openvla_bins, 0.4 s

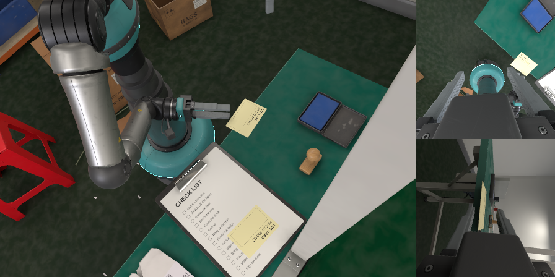R 50 -76 899, 100 5 -4, -2 -35 -94, 40. L 136 -340 740, 16 43 89, 11 89 -45, 80. Camera 787, -16 -43 -89

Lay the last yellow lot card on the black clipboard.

150 128 124 128 128 128 127 128 128 128 128 128 128 255
